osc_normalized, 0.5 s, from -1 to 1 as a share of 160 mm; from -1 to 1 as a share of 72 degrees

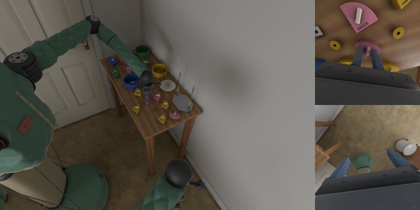R 761 -307 326, 0 0 -100, 0 -100 0, 110. L 677 448 41, 0 0 -100, -17 -98 0, 26. Base. Camera 672 -508 1129, 5 63 -78, 100 -6 2

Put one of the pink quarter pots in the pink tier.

[0.000, 0.000, 0.000, 0.000, 0.000, 0.000, -1.00, -0.001, 0.000, -0.010, 0.002, -0.005, 0.000, 1.00, 0.000, 0.000, 0.000]
